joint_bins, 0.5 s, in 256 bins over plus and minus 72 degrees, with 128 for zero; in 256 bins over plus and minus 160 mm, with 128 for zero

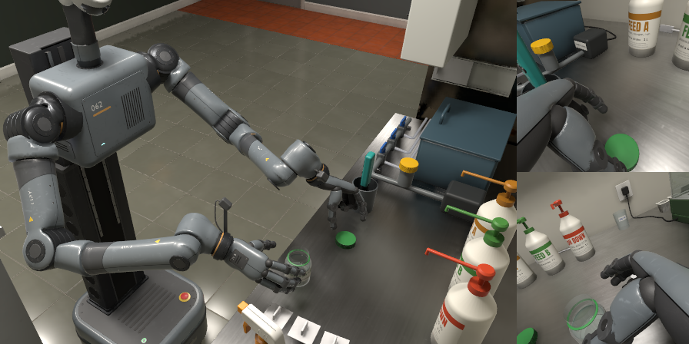R joints 28 32 -18 89 -144 39 -106, 700 -77 90, 40 76 -51, 89 -46 1, 96, tips 17 -10 123, 29 103 124, 6 105 125, -18 104 121. L joints 47 19 -31 71 3 -81 104, 759 160 61, 37 -27 -89, -51 -86 5, 48, tips 17 -2 124, 27 -90 125, 6 -44 75, -13 -40 67. Torso joints 672. Camera 1034 -713 883, -43 67 -60, 84 54 0

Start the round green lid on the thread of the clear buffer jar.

130 120 123 118 120 120 130 197 128 132 128 128 122 128 128 122 128 128 122 128 127 123 124 118 124 136 133 128 128 128 128 128 128 128 128 128 128 128 128 128 128
